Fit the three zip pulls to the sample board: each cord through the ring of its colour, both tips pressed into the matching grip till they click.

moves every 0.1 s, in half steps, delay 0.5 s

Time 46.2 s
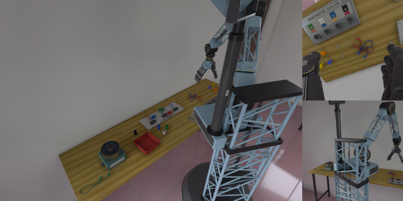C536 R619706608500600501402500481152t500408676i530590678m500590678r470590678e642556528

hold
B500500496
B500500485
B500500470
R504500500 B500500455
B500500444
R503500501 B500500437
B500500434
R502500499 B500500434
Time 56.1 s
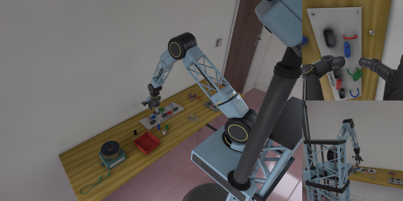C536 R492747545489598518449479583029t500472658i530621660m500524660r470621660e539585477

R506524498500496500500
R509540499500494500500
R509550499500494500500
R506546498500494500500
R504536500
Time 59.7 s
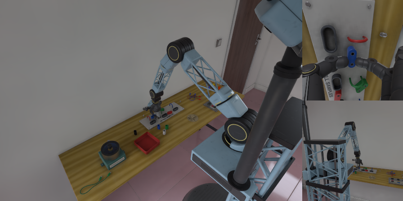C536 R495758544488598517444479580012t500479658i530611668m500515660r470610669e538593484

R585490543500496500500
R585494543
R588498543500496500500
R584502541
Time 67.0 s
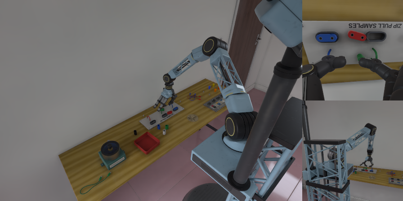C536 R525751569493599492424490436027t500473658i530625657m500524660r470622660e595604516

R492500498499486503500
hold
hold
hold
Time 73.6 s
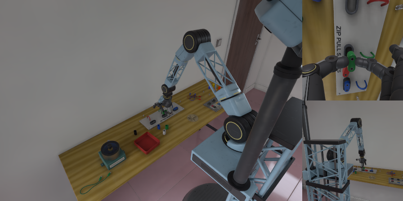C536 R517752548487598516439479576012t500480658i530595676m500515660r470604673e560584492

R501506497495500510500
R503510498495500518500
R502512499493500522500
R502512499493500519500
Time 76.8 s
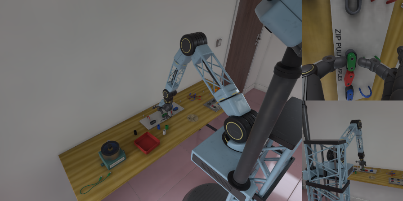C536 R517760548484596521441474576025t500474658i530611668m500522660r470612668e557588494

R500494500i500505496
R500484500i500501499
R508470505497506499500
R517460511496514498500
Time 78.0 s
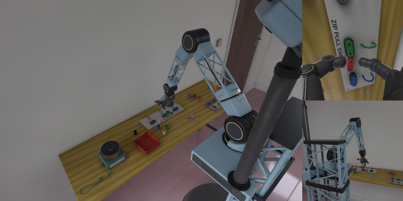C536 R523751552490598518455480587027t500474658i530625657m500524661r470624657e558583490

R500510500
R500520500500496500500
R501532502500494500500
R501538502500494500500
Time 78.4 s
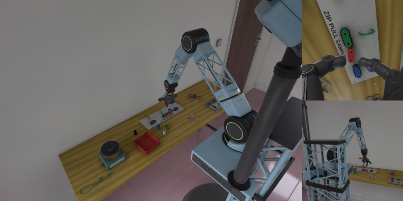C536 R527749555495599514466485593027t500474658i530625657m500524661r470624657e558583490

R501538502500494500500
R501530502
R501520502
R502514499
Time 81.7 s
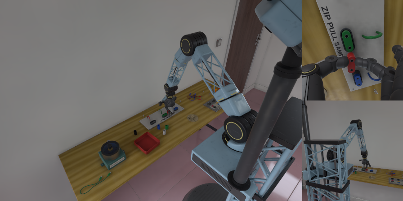C536 R527756555494599514462485591012t500480658i530599674m500514660r470600674e557588493

R428504444500480500500
R429508446500482500500
R434512450500486500500
R442514454500490500500
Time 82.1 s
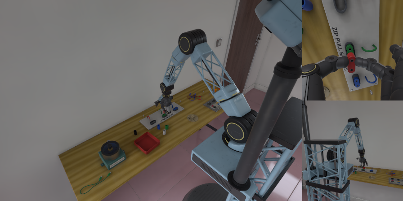C536 R516750547493599514456484588012t500480658i530596676m500514661r470596676e552583486

R454514463498494501500
R469510475498496501500
R482506488
hold
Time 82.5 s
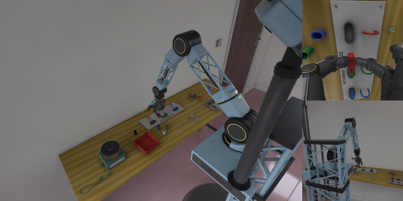C536 R501750535491599513444484581012t500480658i530596676m500514661r470595676e544583480

R499500498
R502500499
hold
R500502500499500503500
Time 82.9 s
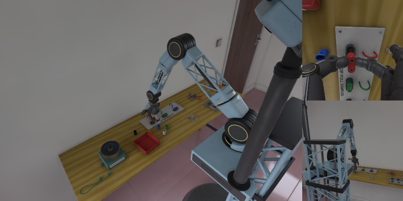C536 R491753527491599512440485578012t500480658i530596676m500514661r470595676e537585476

R500502500498500508500
R503504501498502516500
R503504501497504521500
R503506501495504522500
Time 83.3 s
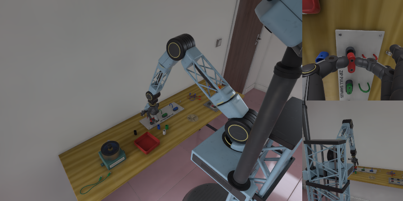C536 R490754526490599512439485578012t500480658i530596676m500514661r470595676e536586476

R503508501496502517500
R501510502499502510500
R500508500499500503500
R503506501502500496500
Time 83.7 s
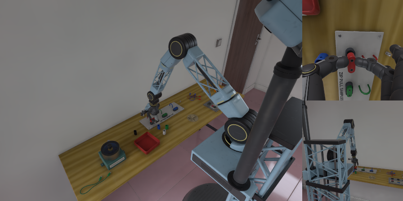C536 R489754526485598511441482578012t500480658i530596676m500514661r470595676e541585480

R503506501508500490500
R498508497510500486500
R495510496512500485500
R497510499510500486500
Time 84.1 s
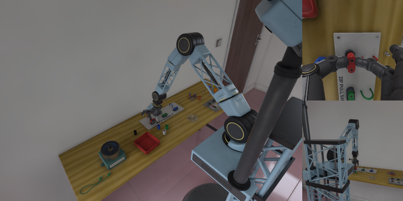C536 R490756526474596510445476580012t500480658i530596676m500514661r470595676e551587489

R497510499508500490500
R499508498506500494500
R500506500
hold
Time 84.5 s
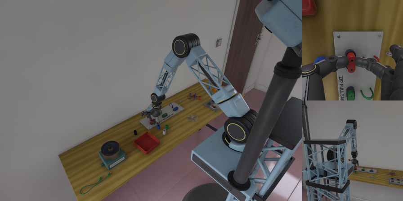C536 R490758526479597514443476579012t500480658i530596676m500515661r470595676e543587483

hold
hold
Rt500504499m500494497
Rt500499500m500499500
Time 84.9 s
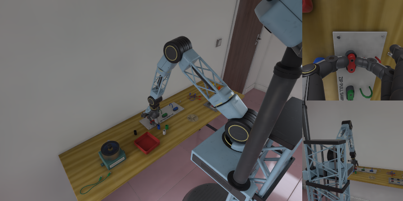C536 R489760526486597519441476577012t500480658i530596676m500515661r470595676e532589475

Rm500501500
hold
Rt500498500m500502500
Rm500502500
Ri500514493m500504500r500515492
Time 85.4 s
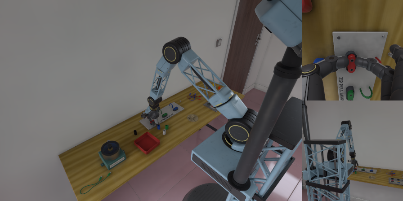C536 R489760526486597520441476577012t500480658i530596676m500515661r470595676e531589474

Rt500501499i500520489m500503499r500519489
Ri500520488m500502499r500519489
Ri500515490r500516489
R500494500t500501500i500511491r500512491
R500482500
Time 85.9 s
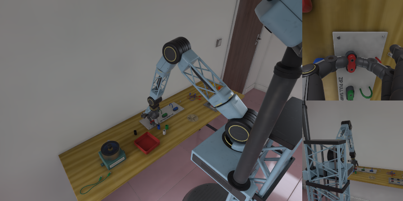C536 R489760526486597520441476577015t500478658i530596676m500516661r470595676e531589474

R509472506500502500500i500504496r500505496
R523464516500506500500i500505496
R547470532497510499500
R572484549496516500500
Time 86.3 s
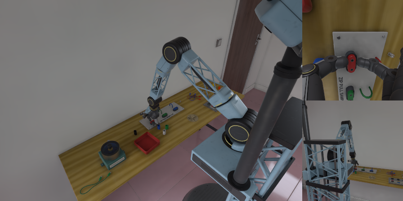C536 R489760526486597520441476577017t500479658i530617664m500519660r470616664e531589474

R590496561496520500500i500501499
R596500564497520499500
R596502564497520499500
R597502566497522499500
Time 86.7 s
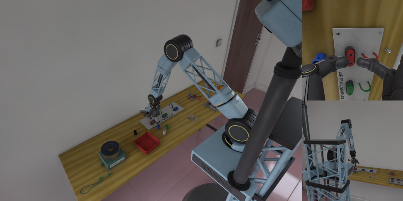C536 R491755528487597520443476578017t500479658i530621660m500519660r470623658e534585473

R597502566497522499500
R596502564497520499500
R595500565497520499500
R596500567497522499500
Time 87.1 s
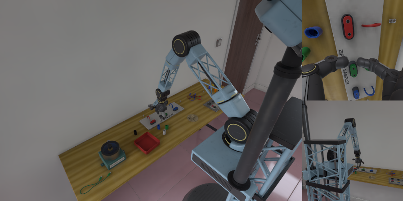C536 R509753540489598519454478586017t500479658i530625657m500519660r470624657e546583481

R597500566497522499500
R596500567497522499500
R597502566499520498500
R597502566500520500500
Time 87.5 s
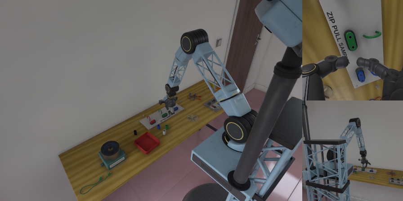C536 R530753554492598518468480593017t500479658i530625657m500519660r470624657e558584491

R596500564500522500500
R597500566499522498500
R597502566499522498500
R595502565500520500500
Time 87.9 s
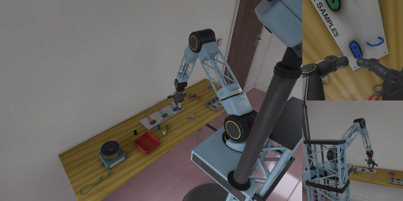C536 R551753568496598517483483597017t500479658i530625657m500519660r470624657e570587499

R596502564500520500500
R596502564499522498500
R593502563501522497500
R590500561502520499500
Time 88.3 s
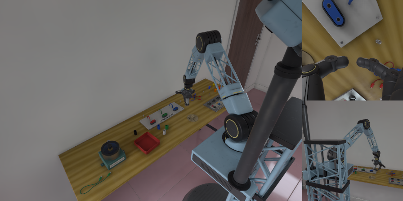C536 R572754582499599516499484599017t500479658i530625657m500519660r470624657e581591506

R576500551502516499500
R553500535502512499500
R526500519
R512498507
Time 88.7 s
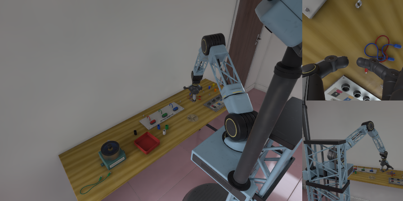C536 R593754597501599515514485598017t500479658i530625657m500519660r470624657e590597512

hold
hold
hold
hold
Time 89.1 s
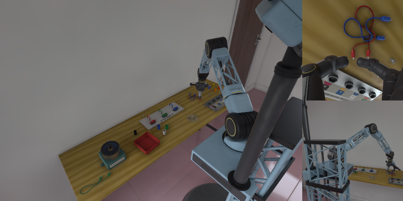C536 R609755608504599515526485595017t500479658i530625657m500519660r470624657e597604516

R498508501
R498520501500498500500
R497534502500494500500
R498540501500492500500
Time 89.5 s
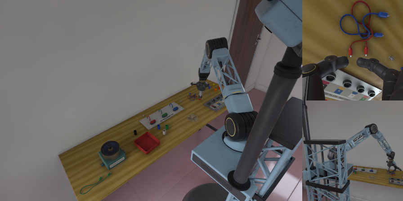C536 R610754608504599515527484595017t500479658i530625657m500519660r470624657e598604517

R498538501
R498530501500498500500
R497524499
R498516501
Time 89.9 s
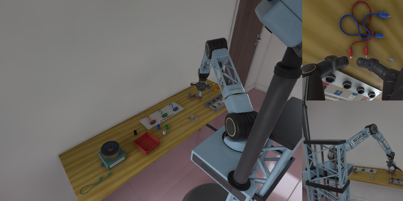C536 R610756609504599515526484595017t500479658i530625657m500519660r470624657e598606517

hold
hold
R501500497
hold
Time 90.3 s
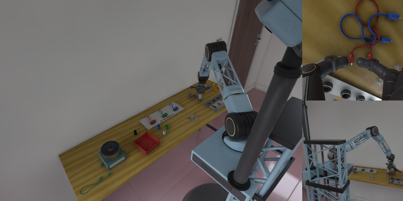C536 R610764609504599515523484596017t500479658i530625657m500519660r470624657e599611520

Rt500502500m500498500
Rt500505500m500495500
hold
Rt500504500m500495500
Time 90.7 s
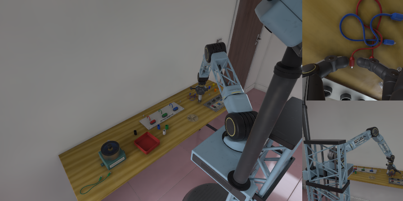C536 R610766609504599515523484596017t500479658i530625657m500519660r470624657e598613521

R500498500t500504500m500495500
Rm500495500
Rt500499500m500499500
R500500500t500500499i500498502m500497498r500498501
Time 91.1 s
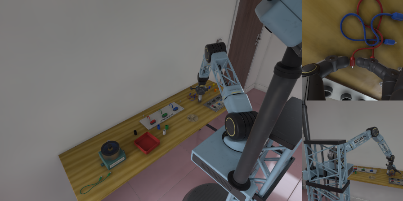C536 R610766609504599515523484596011t500482658i530625657m500516660r470624657e599613521

Rt500501498i500493506m500495497r500494505
Rt500502498m500496497r500493506
Rt500503498i500492506m500495497r500492506
Ri500492506m500496498r500492506
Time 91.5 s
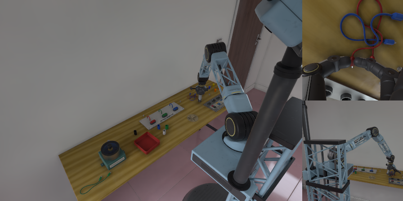C536 R610766609504599515523484596004t500485658i530625657m500512661r470624657e599613521

Ri500492506r500492506
Ri500492505r500492505
Ri500492505r500492505
Rr500493504
